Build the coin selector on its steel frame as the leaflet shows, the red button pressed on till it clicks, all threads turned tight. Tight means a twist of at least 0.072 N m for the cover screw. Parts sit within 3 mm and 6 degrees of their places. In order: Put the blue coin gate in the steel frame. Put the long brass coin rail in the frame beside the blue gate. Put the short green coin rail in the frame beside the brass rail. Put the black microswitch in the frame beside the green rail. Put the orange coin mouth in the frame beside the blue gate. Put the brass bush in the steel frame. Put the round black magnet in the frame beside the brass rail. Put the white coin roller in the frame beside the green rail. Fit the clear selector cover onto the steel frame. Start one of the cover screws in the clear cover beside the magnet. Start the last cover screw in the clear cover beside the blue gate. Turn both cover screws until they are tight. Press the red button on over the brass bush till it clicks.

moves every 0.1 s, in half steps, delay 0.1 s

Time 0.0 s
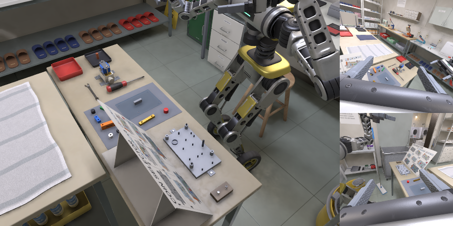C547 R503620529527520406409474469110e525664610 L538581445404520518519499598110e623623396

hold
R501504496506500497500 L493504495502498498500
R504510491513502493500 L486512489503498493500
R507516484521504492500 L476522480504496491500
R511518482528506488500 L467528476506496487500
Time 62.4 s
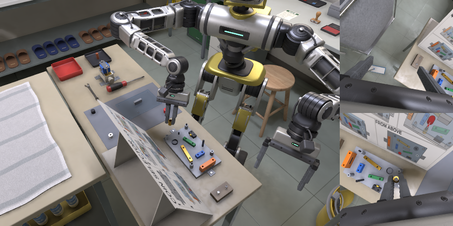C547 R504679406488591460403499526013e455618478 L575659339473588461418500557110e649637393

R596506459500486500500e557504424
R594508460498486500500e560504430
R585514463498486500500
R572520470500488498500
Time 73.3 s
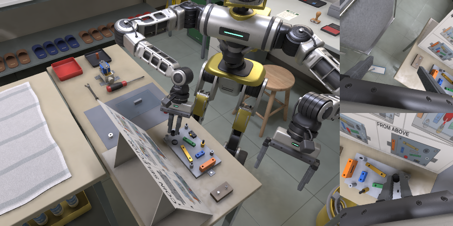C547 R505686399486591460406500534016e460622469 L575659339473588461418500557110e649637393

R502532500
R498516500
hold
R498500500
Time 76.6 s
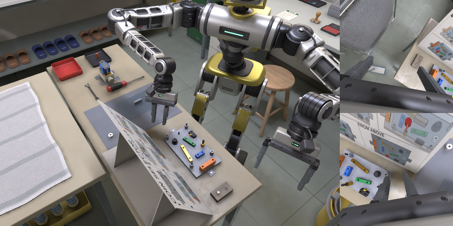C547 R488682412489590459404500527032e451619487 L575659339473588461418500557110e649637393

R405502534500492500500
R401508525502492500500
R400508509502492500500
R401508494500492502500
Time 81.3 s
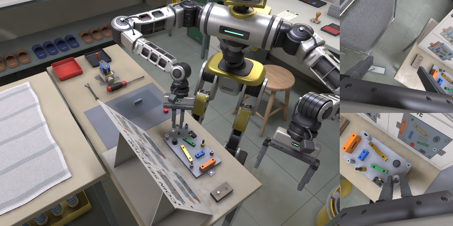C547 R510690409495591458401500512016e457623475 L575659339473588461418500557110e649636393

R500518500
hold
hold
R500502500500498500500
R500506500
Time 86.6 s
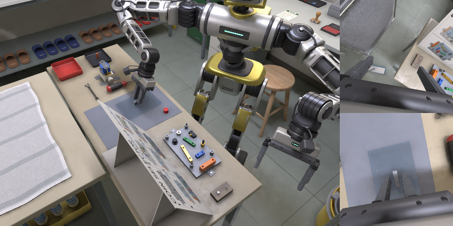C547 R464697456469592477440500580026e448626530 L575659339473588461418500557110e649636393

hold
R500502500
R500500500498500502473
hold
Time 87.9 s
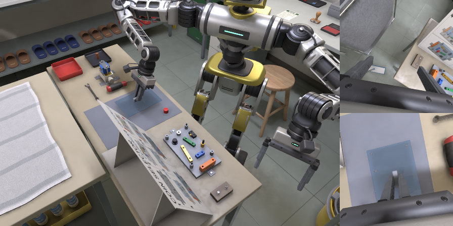C547 R464693456469592476439500579011e449625531 L575659339473588461418500557110e649636393

R537458469500470500500e494482477 Le500502500
R547468458500464500500
R550474454500464500500
R552482451500464500500
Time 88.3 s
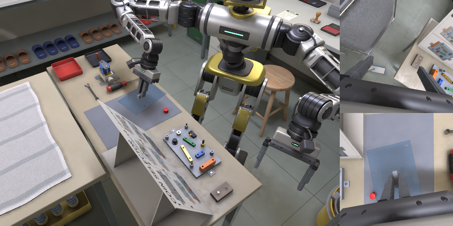C547 R473683449475592470422500563011e447621524 L575659339473588461418500557110e649637393

R551486447500462500500
R551488446500462498500
R551490446500464498500
R549492446498464500500e502488438
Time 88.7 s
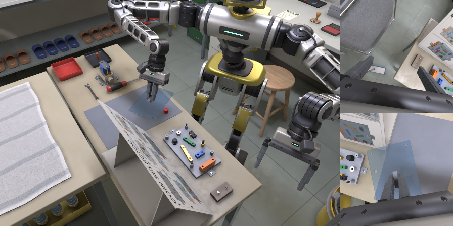C547 R484680438485592464408500539011e446619510 L575659339473588461418500557110e649637393

R547494446498464500500e507486440
R544494445500464500500e507488442
R544496445500464500500e510494443
R546496442500464498500e513496442
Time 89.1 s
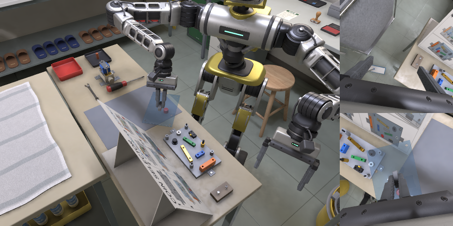C547 R493679427493592462401500516011e448617500 L575659339473588461418500557110e649637393

R546498442500464498500e517498442
R544498443498462500500e520494443
R542500443498462500500e520500445
R540502443500464500500e520502447
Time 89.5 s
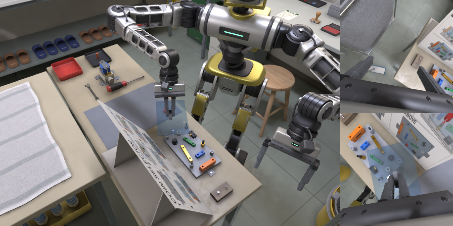C547 R503679415504592462401500489011e451616488 L575659339473588461418500557110e649637393

R542504443500464498500
R542506443500464498500
R540508443498464500500
R535514449498466500500
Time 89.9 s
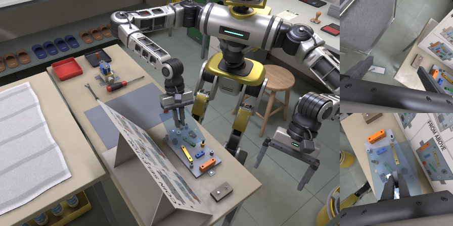C547 R512680403515592465407501462011e456618476 L575659339473588461418500557110e649637393

R531520458498470500500
R518522476500482500500
R507522493500492500500
R500514500
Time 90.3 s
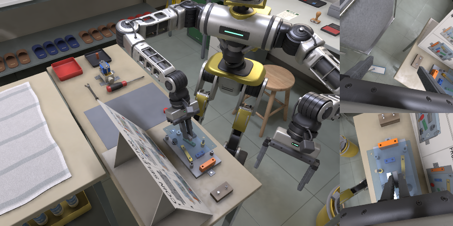C547 R518684394522592468417500444011e462621467 L575659339473588461418500557110e649637393

hold
R500498500500500500500
hold
R500500500
R500502500
R498504500
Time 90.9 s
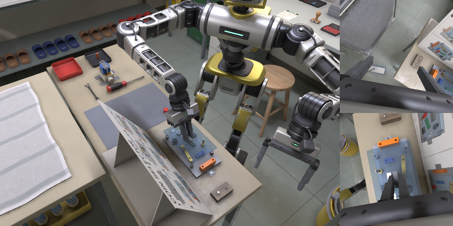C547 R518685393522592468418500443011e462622467 L575659339473588461418500557110e649637393

R498506500
R500510500
R500512500
R500516502
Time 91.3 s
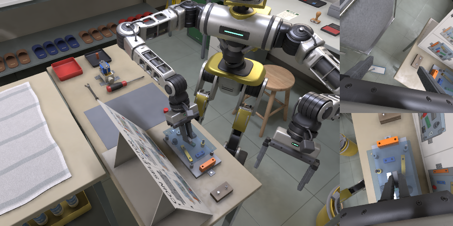C547 R518687393522592468418500443011e462624467 L575659339473588461418500557110e649637393

R500518502
R500516500
R500510500
R500506500
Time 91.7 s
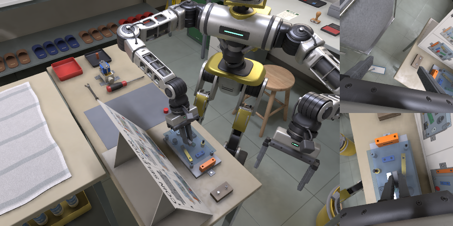C547 R518690394522592468418500443011e462625467 L575659339473588461418500557110e649637393

hold
hold
R500500500500500500510
hold
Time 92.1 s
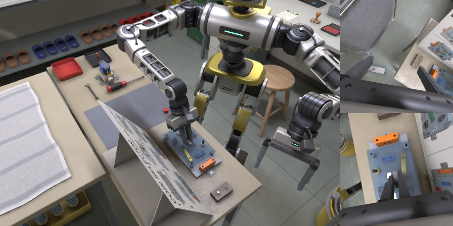C547 R518691394522592468418500443011e462625467 L575659339473588461418500557110e649637393

hold
hold
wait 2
R500484500 L494504501502494500460
R498468502500496500497 L487508505504488497460
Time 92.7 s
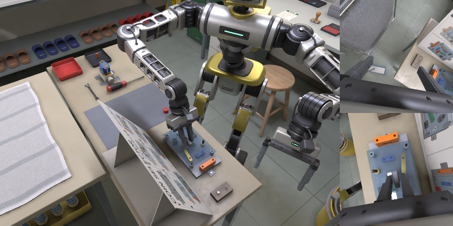C547 R518691394522592468418500443021e462625467 L575659339473588461417500556110e648637393

R490460514505486503500 L477514508507482495460
R479462528507476505500 L472520512511474494460
R467468543507468507500 L468522514513470493460
R461478552510466508500 L466524515513470493482
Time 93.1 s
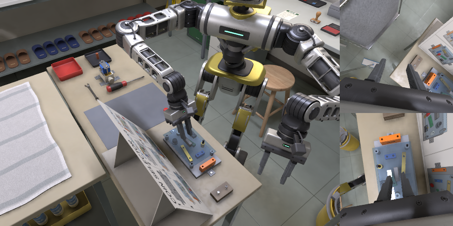C547 R515683398524593474426500433020e459621471 L570663341483592464409500542026e639638390

R460488555510466508500e480480534 L466524515513470495500
R458492555508466509500e479482539 L466526515513470495500
R456494557506466511500e479492541 L468526514513470495500
R456496555506466511500e481496538 L466526515514470497500
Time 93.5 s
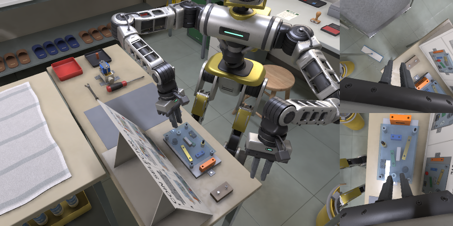C547 R506680410522596485445500416018e454618479 L563668344494595471402500521018e627639387

R456498555506466511500 L468530514514470499500
R456500555506466511500 L468530514514470499500
R456502555506466511500 L470532514514470499500
R455502553504468511500 L470532514515470501500
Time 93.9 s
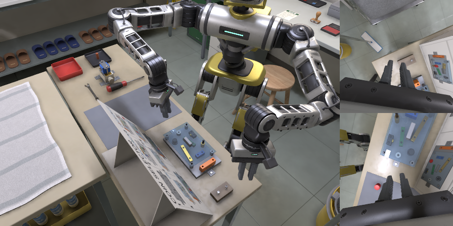C547 R497680420517598493465499406018e451617486 L557674347500598479400500501018e620641387

R453502554502468512500 L472534513515470501500
R454502556502466512500 L474536511513470502500
R453502554502466512500 L476538511513470504500
R455504551502466512500 L481540510513472504500
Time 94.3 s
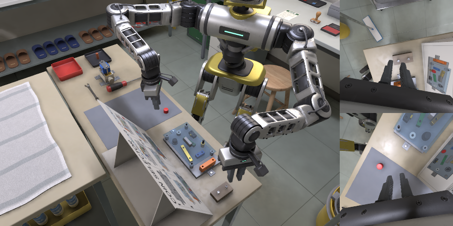C547 R486680434509600499493499400018e448617499 L550682350503600491403500475018e609644389

R458504549500470510500 L487538507511474504500
R465502541500474508500e495494548 L491534504509478504500
R473502530500480508500 L494528503507486503500
R483502518501488506500 L498522502502494502500
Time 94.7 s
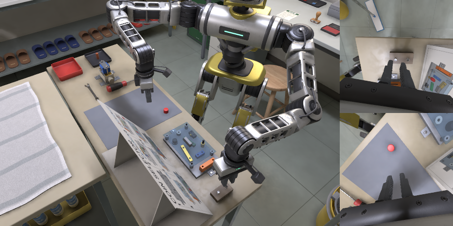C547 R478681443503600500513499401018e447617507 L547689351501600499409500460018e607646390

R492502510 L502512500
R498500502500498500500 L502504500
hold
hold
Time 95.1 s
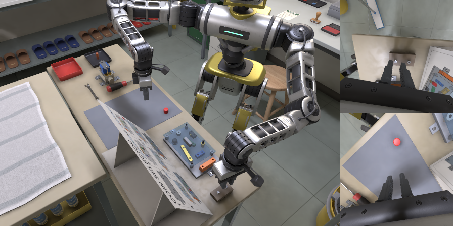C547 R476681445500600500519500402018e447617510 L547692351500600500410500457018e607648390

L502508498
L503514495500500502500
L503516495
L502514498
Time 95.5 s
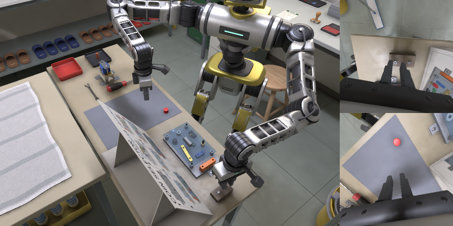C547 R476681445500600500519500402018e447617510 L548694351500600500410500457018e607649391

L500510498
hold
L500500500
L500500500500498500481
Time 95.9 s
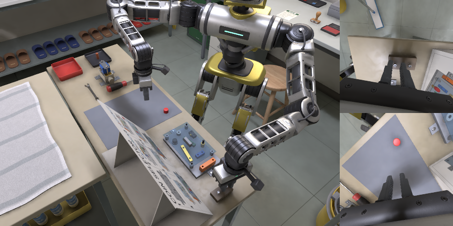C547 R476681445500600500518500402018e447617510 L548696350499600500410500457018e607649391

hold
hold
hold
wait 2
L500488500
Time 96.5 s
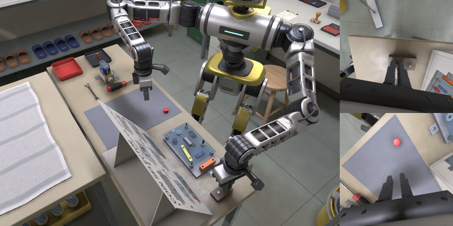C547 R476681445500600500519500402018e447617510 L548696350500600500410500456007e607649391

L500474500
L498462502
L492458510502498500500
L471456530502492500500
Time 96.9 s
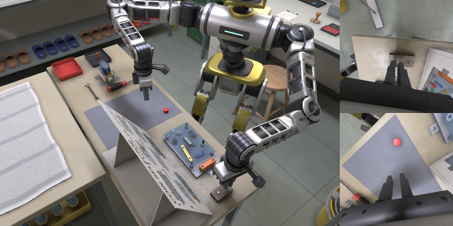C547 R476681445500600500519500402018e447617510 L548691351499600500410499456007e607647390

L451458552500488500500
L439466567500486498500e468484502
L434476572500484498500e464474501
L431484574500484500500e460478506
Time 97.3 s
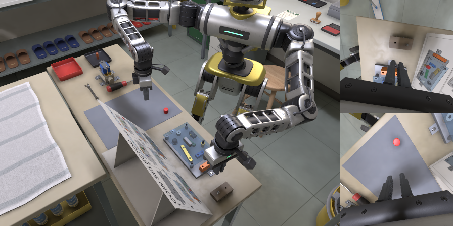C547 R476681445500600500518500402018e447617510 L537682362500600500415500448007e600643390

L431488574500484500500e455478509
R500500502 L431492574500486500500e450484514
L431496574500486500500
L431498576502484502500
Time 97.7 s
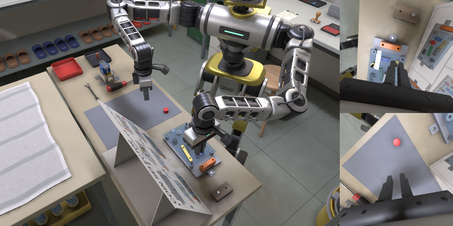C547 R476681445500600500519500402018e447617510 L524680376500600500420500440007e592639392

L431500576502484502500
L431506574500484500500
L432510572498486500500
L439516565500488500500
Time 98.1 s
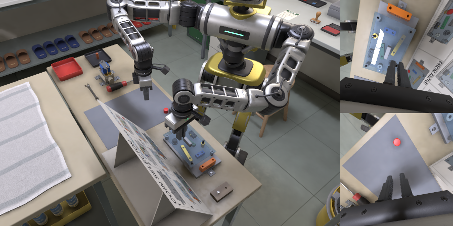C547 R476681445500600500518500402018e447617510 L507680395500600500429500430007e576639401

L451524552500488500500
L471528530
L492526510
L500516500
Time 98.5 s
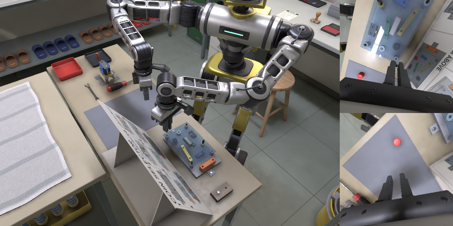C547 R476681445500600500519500402018e447617510 L498685404500600500434500425007e569641407

hold
hold
hold
L502502500
L502506498
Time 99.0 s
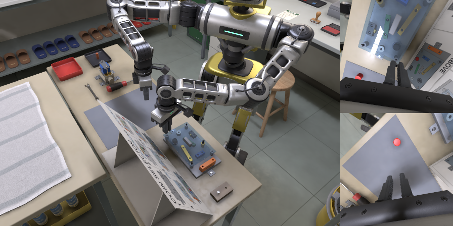C547 R476681445500600500519500402018e447617510 L498687404500600500434500425007e569641407

L502508498
L502506498
hold
hold
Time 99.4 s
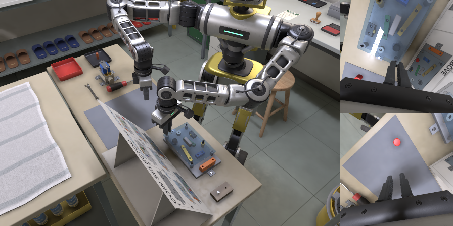C547 R476681445500600500518500402018e447617510 L498688404500600500434500425007e570642407

L500500500
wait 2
L500506500
L500510500
L500512500
L500510500
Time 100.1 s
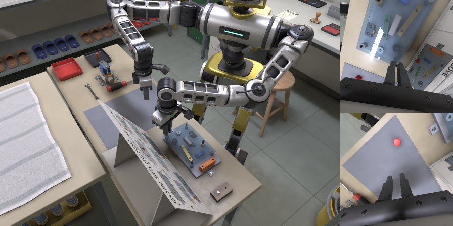C547 R476681445500600500518500402018e447617510 L498689404500600500434500425007e570642407

L500512500
hold
hold
L500504498
L500500498
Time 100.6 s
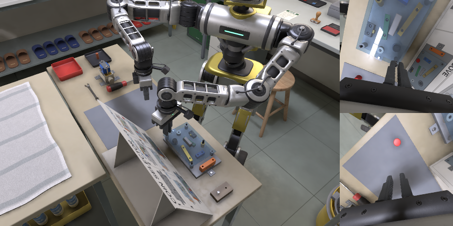C547 R476681445500600500518500402018e447617510 L498689404500600500433500425007e570642407

L500498498
L500496498
hold
hold
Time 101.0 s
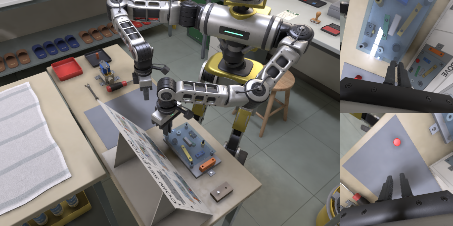C547 R476681445500600500519500402018e447617510 L498689403500600500434500425007e570642407

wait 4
L500504502
L500506502
L500510500
L500510500
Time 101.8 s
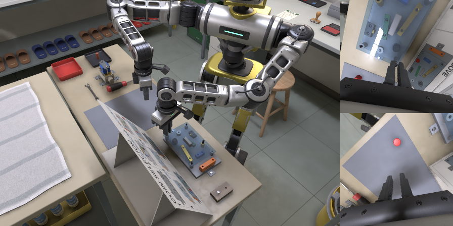C547 R476681445500600500518500402018e447617510 L498689404500600500433500425007e570642407

hold
L500512500
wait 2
L500504500
L500498500
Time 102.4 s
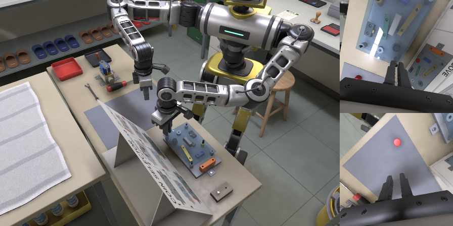C547 R476681445500600500518500402018e447617510 L498689404500600500433500425007e570642407

L500498498
L500496498
L500498498
hold
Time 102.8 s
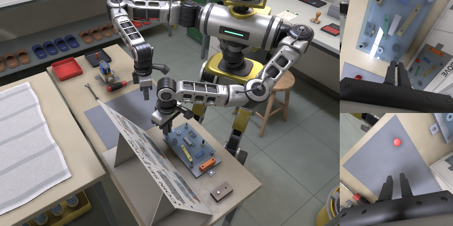C547 R476681445500600500519500402018e447617510 L498689403500600500434500425007e570642407

hold
L500502500
L500506500
L502510500
L502510500
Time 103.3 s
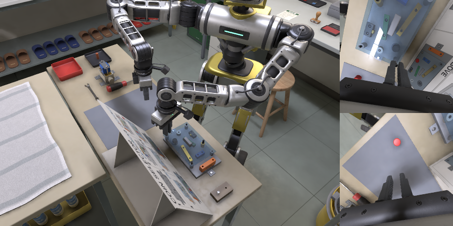C547 R476681445500600500518500402018e447617510 L498689403500600500434500425007e570642407

L502512500
hold
hold
L502504500
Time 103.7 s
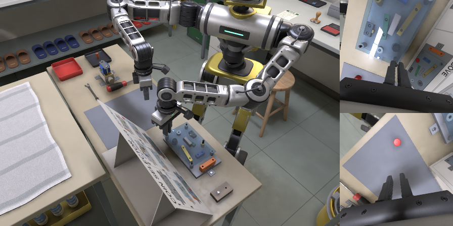C547 R476681445500600500518500402018e447617510 L498689403499600500433499425007e570642407

L502498498
L502498498
L504496499
hold
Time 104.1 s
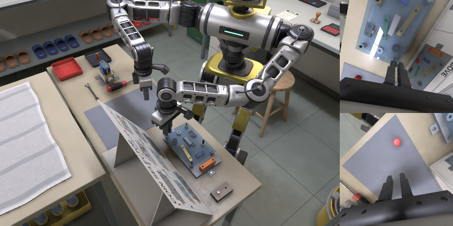C547 R476681445500600500519500402018e447617510 L498689403500600500434500425007e570642407

hold
hold
L498500502
hold
hold
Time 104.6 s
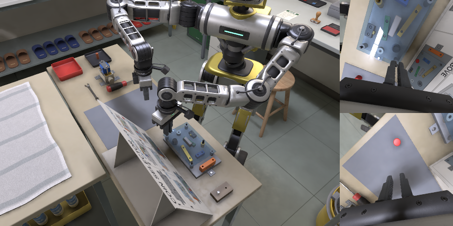C547 R476681445500600500519500402018e447617510 L499689403500600500434500425007e570642406

hold
L500504500
L500508500
L500510500
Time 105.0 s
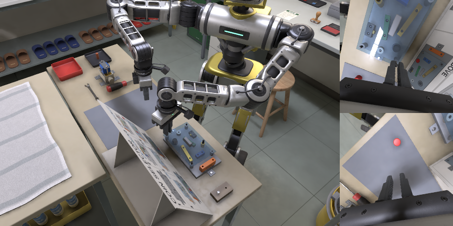C547 R476681445500600500518500402018e447617510 L499689404500600500434500425007e570642406

L500512498
L500512498
hold
hold
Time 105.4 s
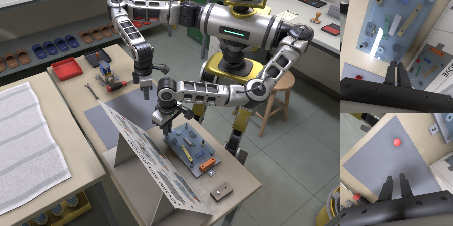C547 R476681445500600500518500402018e447617510 L498689404500600500433500425007e570642407

L500504498
L500500498
L500498498
L502496498
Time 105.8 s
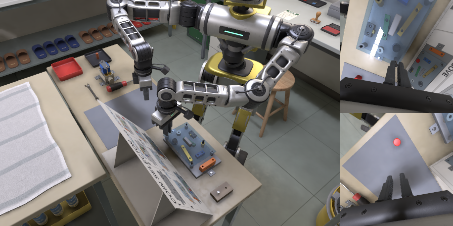C547 R476681445500600500518500402018e447617510 L498689403500600500434500425007e570642407

hold
L500500498
hold
hold
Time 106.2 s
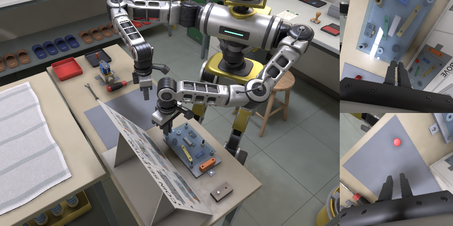C547 R476681445500600500518500402018e447617510 L498689403500600500434500425007e570642406

hold
L500500502
hold
L500500500
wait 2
L500502500
L500506500
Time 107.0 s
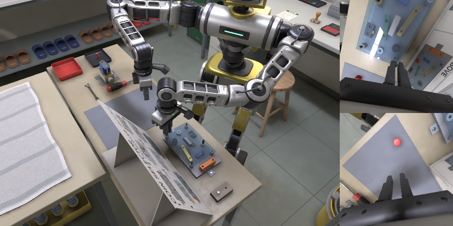C547 R476681445500600500518500402018e447617510 L498689403500600500434500425007e570642406

L500508500
L500510500
hold
hold
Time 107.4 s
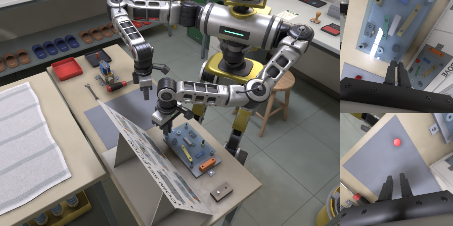C547 R476681445500600500518500402018e447617510 L498689403500600500433500425007e570642407

hold
L502504498
L502498498
hold
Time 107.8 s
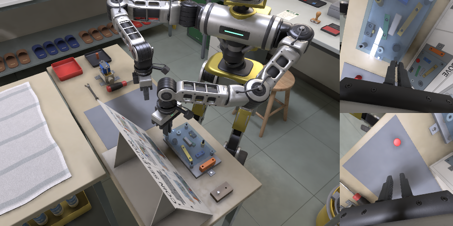C547 R476681445500600500518500402018e447617510 L498689404500600500433500425007e570642407

L500496498
hold
hold
hold
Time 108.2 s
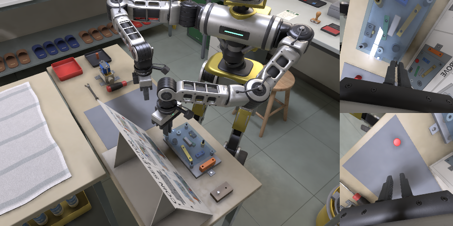C547 R476681445500600500519500402018e447617510 L498689403500600500434500425007e570642406

hold
hold
hold
L500500502
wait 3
L502504500
L502508500
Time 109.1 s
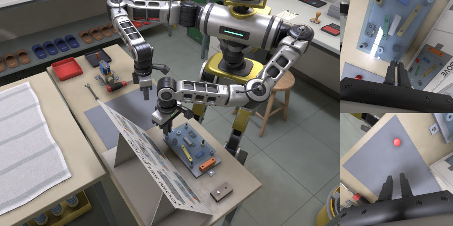C547 R476681445500600500518500402018e447617510 L498689403500600500434500425007e570642406

L500510500
L500512500
hold
hold
